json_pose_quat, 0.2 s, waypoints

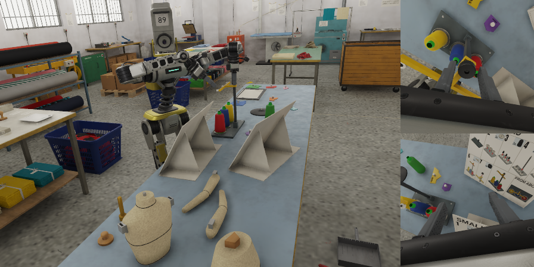R 487 -11 376, 37 60 -71, 85 -52 1, 75. L 355 274 313, 0 0 -100, 80 -60 0, 40. Base. Camera 1668 -1010 712, -74 56 -37, 62 78 -6
{"right": {"position": [0.487, -0.011, 0.376], "rotation": [0.184, -0.807, -0.451, -0.334], "gripper": 0.075}, "left": {"position": [0.355, 0.274, 0.313], "rotation": [0.000, 0.894, 0.447, -0.001], "gripper": 0.040}, "base": [0.000, 0.000, 0.000]}

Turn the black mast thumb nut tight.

{"left": {"position": [0.355, 0.274, 0.312], "rotation": [0.001, 0.762, 0.647, -0.001]}}
